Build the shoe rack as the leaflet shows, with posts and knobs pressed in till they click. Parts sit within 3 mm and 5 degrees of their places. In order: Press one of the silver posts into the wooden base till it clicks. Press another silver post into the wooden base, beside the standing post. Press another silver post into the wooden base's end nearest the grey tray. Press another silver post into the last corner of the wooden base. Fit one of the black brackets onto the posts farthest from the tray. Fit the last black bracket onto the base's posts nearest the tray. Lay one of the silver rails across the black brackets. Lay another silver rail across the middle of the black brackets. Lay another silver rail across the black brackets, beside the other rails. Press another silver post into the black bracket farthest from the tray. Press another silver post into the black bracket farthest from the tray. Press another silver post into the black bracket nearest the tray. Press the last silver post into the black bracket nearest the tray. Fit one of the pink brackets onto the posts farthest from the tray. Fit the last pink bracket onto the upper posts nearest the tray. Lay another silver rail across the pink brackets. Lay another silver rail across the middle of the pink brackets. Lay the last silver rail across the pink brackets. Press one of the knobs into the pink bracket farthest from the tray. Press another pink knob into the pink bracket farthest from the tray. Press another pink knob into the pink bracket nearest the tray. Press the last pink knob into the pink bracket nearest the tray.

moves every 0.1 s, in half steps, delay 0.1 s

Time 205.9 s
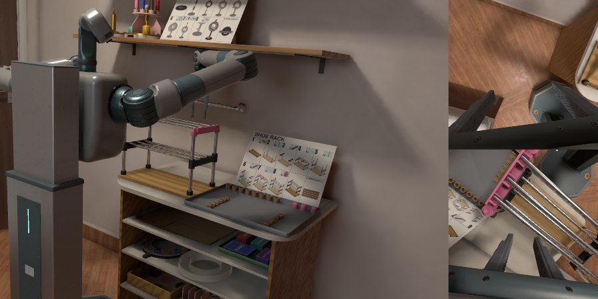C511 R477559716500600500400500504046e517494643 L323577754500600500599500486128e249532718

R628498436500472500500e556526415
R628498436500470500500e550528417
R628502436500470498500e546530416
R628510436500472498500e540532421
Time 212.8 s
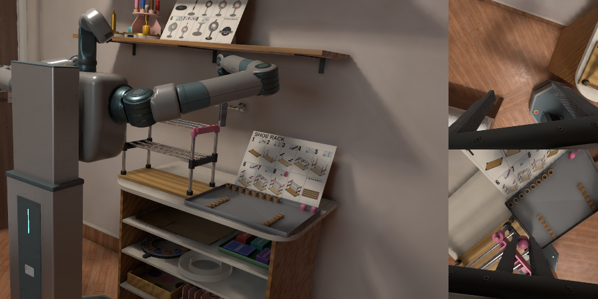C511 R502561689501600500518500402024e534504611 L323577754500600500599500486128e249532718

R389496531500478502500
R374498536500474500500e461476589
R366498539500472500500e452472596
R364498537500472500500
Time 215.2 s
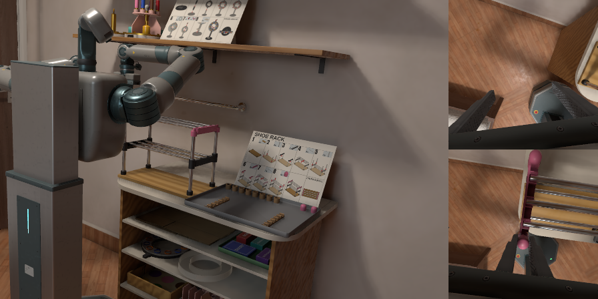C511 R390559723500600500583500445024e465494682 L323577754500600500599500486128e249532719

hold
R502518498
R502538500
R504554499
R502552500500500500500
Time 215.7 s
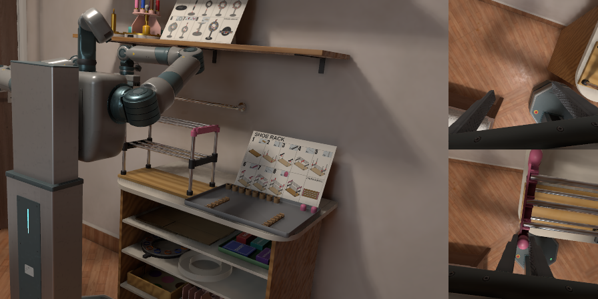C511 R390562723500600500583500445024e466496683 L323577754500600500599500486128e249532719

R502536498
hold
R502514498
R502502498
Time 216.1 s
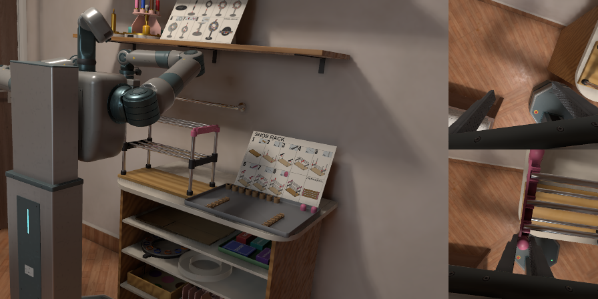C511 R390565723499600501583501445024e466498683 L323577754500600500599500486128e249531719

R502492498
R502486498
R501484496
hold
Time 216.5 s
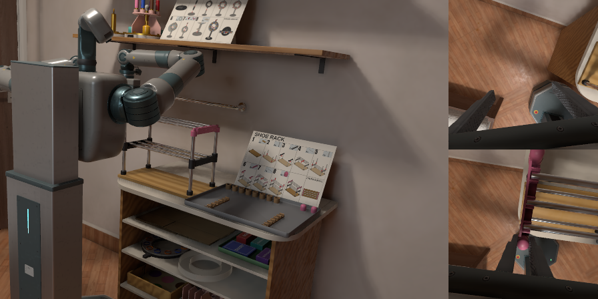C511 R390565723500600500583500445024e466498683 L323578755500600500599500486128e249532719

hold
hold
hold
R502492498
R502486498
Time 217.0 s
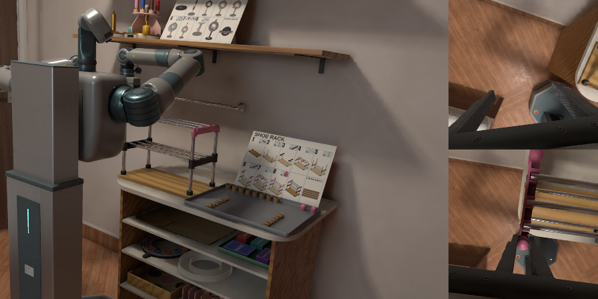C511 R390563723500600500583500445024e466497683 L323577754500600500599500486128e249532719

hold
hold
R499504496
R499514496
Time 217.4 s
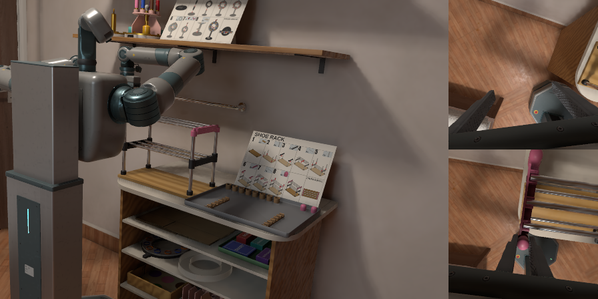C511 R390562723500600500583500445024e466496683 L323577754500600500599500486128e249532719

R499520496
R502520498500500500512
R502514498
hold
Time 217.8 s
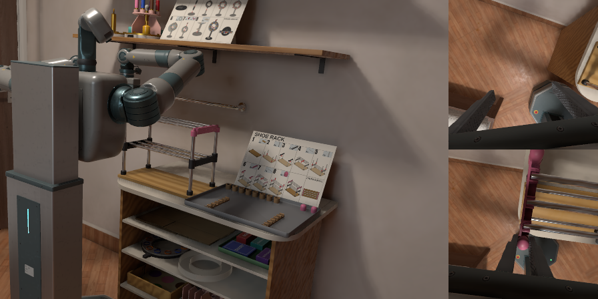C511 R390565723500600500583500445035e466498683 L323577754500600500599500486128e249532719

hold
R499496496
R499478496
R499460496e491476493
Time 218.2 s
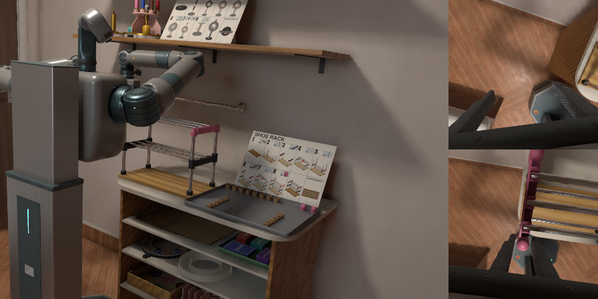C511 R390566723500600500583500445036e466498684 L323577754500600500599500486128e249532719

R501452496
R501454496
R501468496
hold
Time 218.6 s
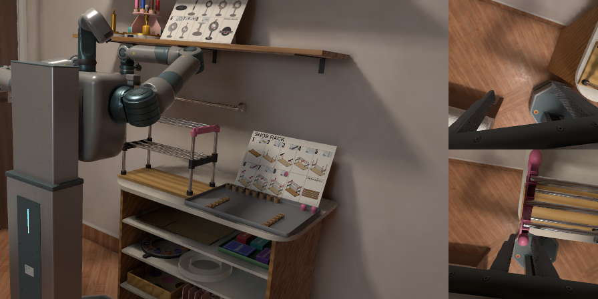C511 R390559723500600500583500445036e465494682 L323577754500600500599500486128e249532719

hold
hold
R499498496500500500464
hold
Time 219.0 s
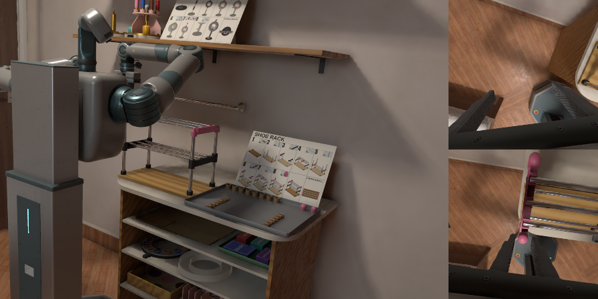C511 R390557723500600500583500445036e465493682 L323577754500600500599500486128e249532719

hold
hold
R502502498
R502514498
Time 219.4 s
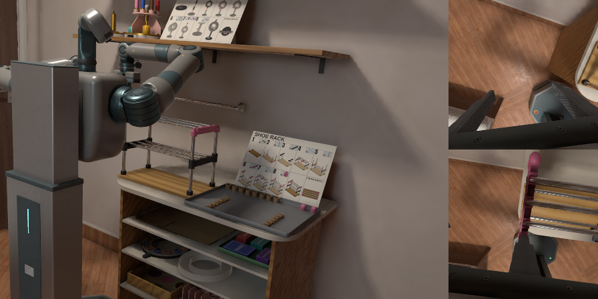C511 R390557723500600500583500445000e465493682 L323577754500600500599500486128e249532719

R501528496
R501538496
R501544496
R502546498
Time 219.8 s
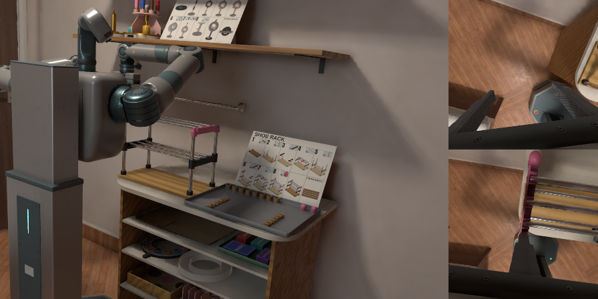C511 R390559723500600501583501444000e465494682 L323577754500600500599500486128e249532719

R502542498
R502528498
R502514498
R502502498
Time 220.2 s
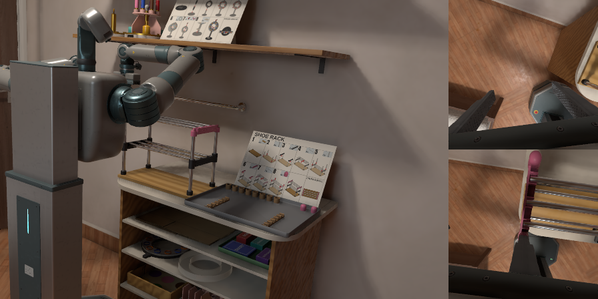C511 R390559723500600501583501444000e465495682 L323577754500600500599500486128e249532719

R501492496500498498536
hold
R501492494500500500500
R501492494
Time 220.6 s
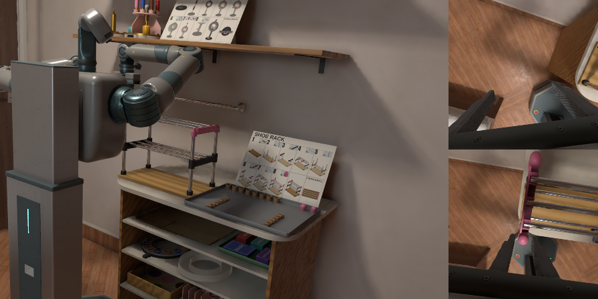C511 R390559723500600500584500445036e465494682 L323578755500600500599500486128e249532719

R501496496
R502512498
R502526498
R502536498
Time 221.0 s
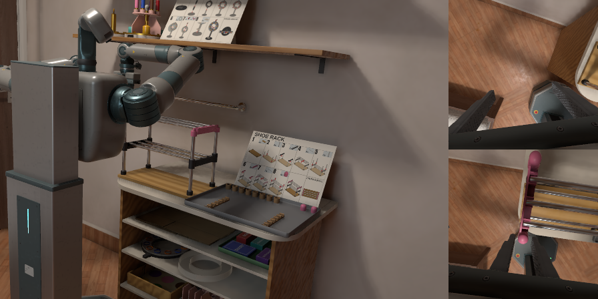C511 R390559723500600500583500445036e465494682 L323577754500600500599500486128e249532719

R501534496
R499522496
hold
hold
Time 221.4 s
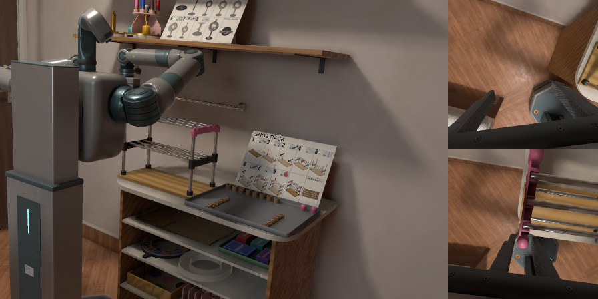C511 R390564723500600500583500445036e466497683 L323577754500600500599500486128e249532719

hold
R502500498500500500464
hold
hold
hold
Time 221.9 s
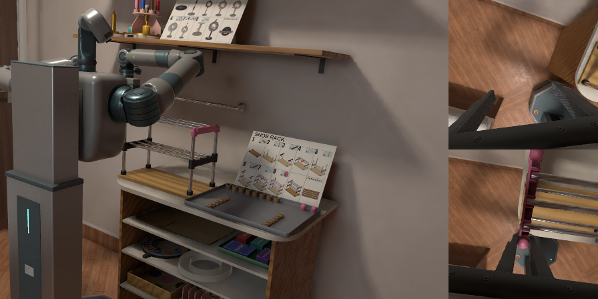C511 R390564723500600500583500445024e465497683 L323577754500600500599500486128e249532719

R501496496
R501490496
R501486496
hold
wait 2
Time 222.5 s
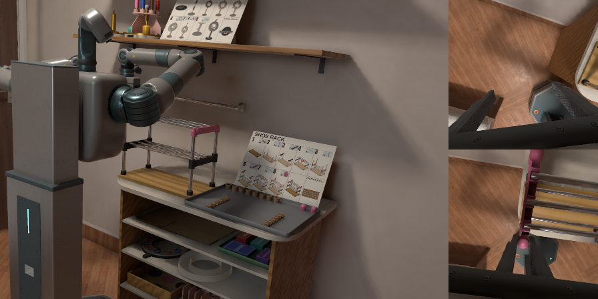C511 R390563723500600499583500445024e466497683 L323577754500600500599500486128e249532719

R500496498
hold
R500498498
R501506496
R501514496502500500513
hold
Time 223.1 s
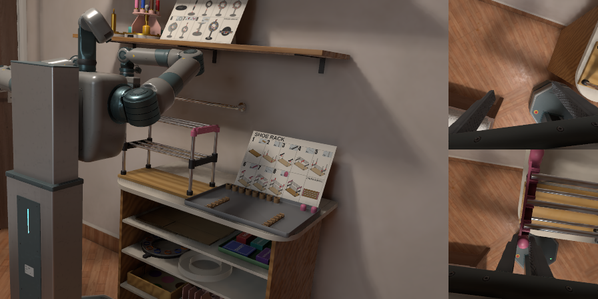C511 R390563723500600499583500445024e465497683 L323577754500600500599500486128e249532719

R502508498
hold
R501496496
R505470495
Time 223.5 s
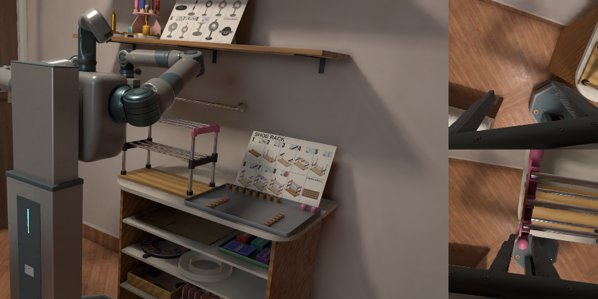C511 R390565723500600500583500445037e466498683 L323577754500600500599500486128e249532719

R517444491e506468485
R548438483500502500500
R583452471500506500500
R613474460500510500500
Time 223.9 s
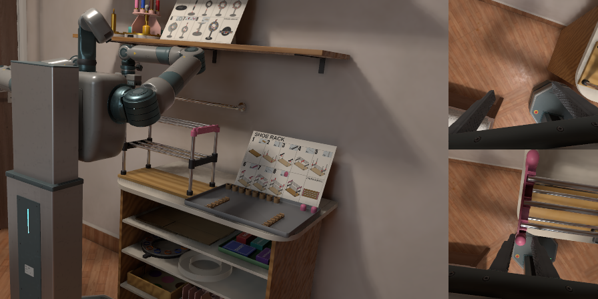C511 R393559722500600500583500444037e468494681 L323578754500600500599500486128e249532719

R631490458500512500509
R639498454500512500500e616504436
R640502452500512500500e615508430
R640504452500512498500e612510424
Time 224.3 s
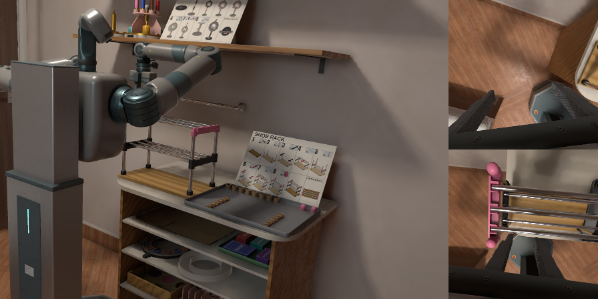C511 R412556716500600500580501440046e486493672 L323577754500600500599500486128e249532719

R638504452498514498500e607516421
R640506452498514498500e602520416
R640506452498514500500e598522410
R640506452500512500500
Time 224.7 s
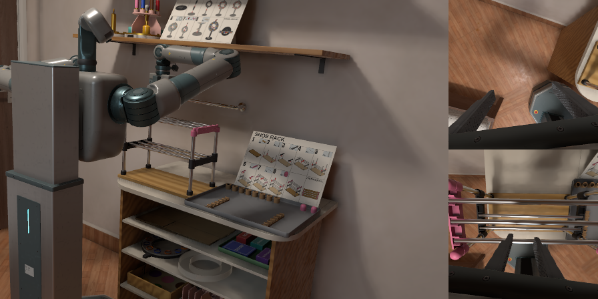C511 R435557709500600500575500434046e504495658 L323577754500600500599500486128e249532718

R636504453500512500500
R619502459500510498500
R602502464498510498500
R592500468500508498500e543514435
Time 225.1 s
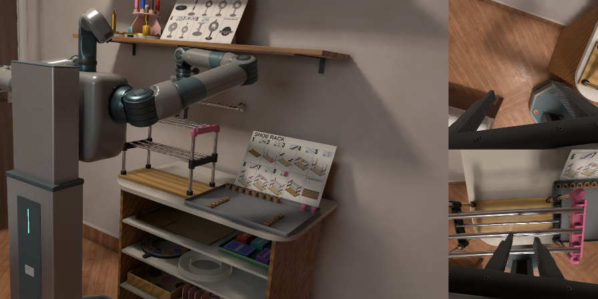C511 R458558701499600501570501429046e519499642 L323577754500600500599500486128e249532718

R596500467500508498500e542514431
R612500463500510498500e546518418
R627500456500512500500e547526412
R637502455500512500500e546528406
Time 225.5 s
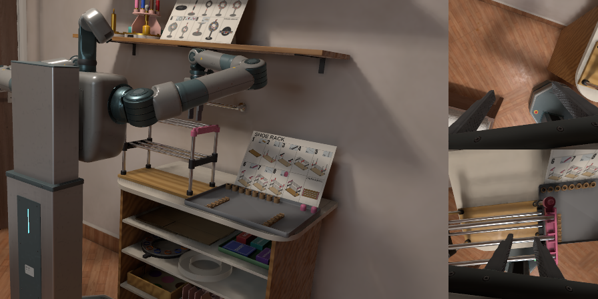C511 R474558696500600500567500426046e527502630 L323578754500600500599500486128e249532718

R640506452500512500500e540528407
R638514452500512498500
R635526455500514498500
R629544456500514498500
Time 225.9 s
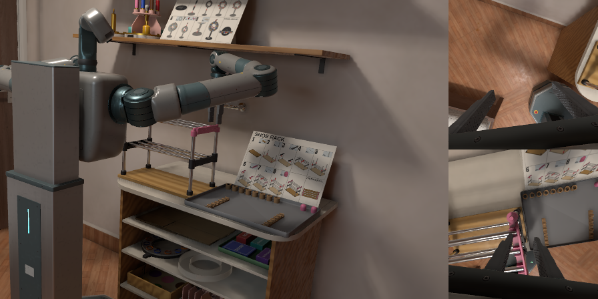C511 R497559689500600500561500421046e534506614 L323577754500600500599500486128e249532718

R623564459500512498500
R617576460500512500500
R615582460500512500500e517548437
R615582460500514498500e513544439
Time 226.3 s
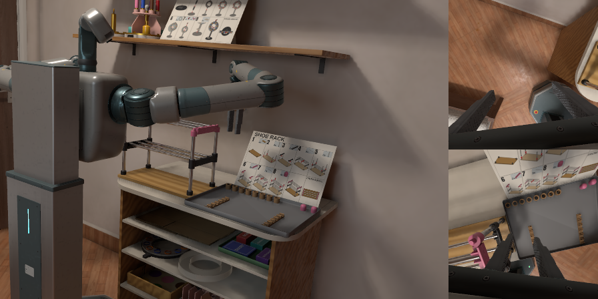C511 R517568683500600500555500417046e538515601 L323577754500600500599500486128e249532718

R614584462500512498500e510542446
R614584462500512498500e507540454
R614584462500512498500
R615584460500514498500
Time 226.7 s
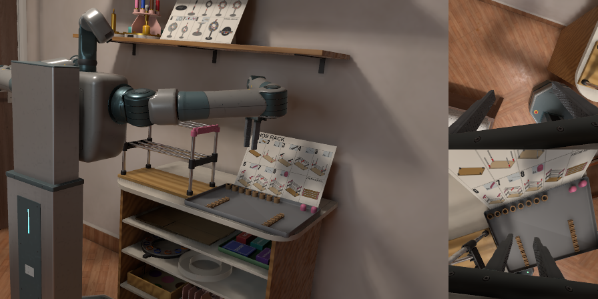C511 R536582677499600500549500413046e540522592 L323577754500600500599500486128e249532718

R613582460502514498500
R614582462502512498500
R614582462502512498500
R614584462500512498500
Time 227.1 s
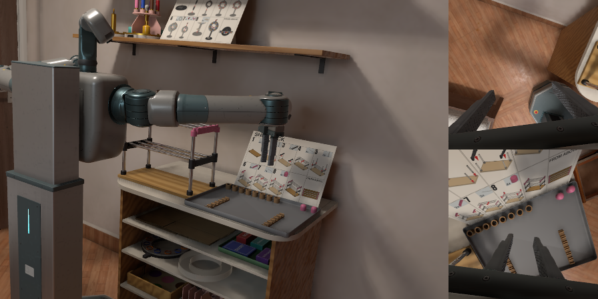C511 R555596670499600500542500409046e541528586 L323577754500600500599500486128e249532718

R614584462500514498500
R614584462500512498500e500528516
R612582463502512498500e502528528
R612582465502512498500
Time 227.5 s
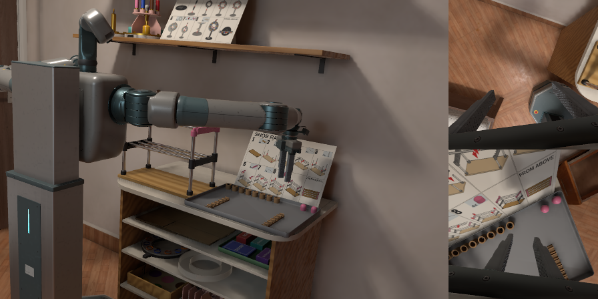C511 R574611664499600499536500407046e541534587 L323577754500600500599500486128e249532718

R606580466502512498500
R581574473502510498500
R552564484
R523542494
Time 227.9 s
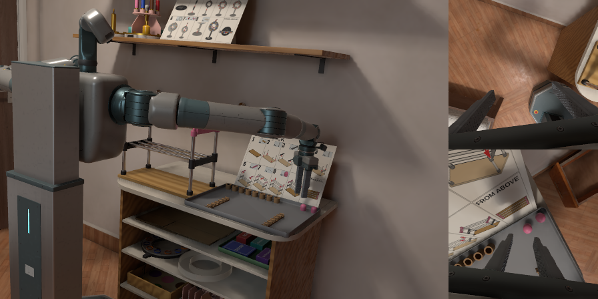C511 R592624658499600500530500404046e541540592 L323577754500600500599500486128e249532718

R508520499
R500506500500500498500
hold
hold
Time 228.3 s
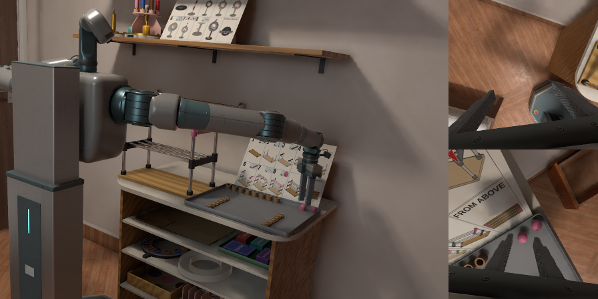C511 R595630658500600500528500404046e541542594 L323577754500600500599500486128e249532718

hold
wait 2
R496496501
hold
hold
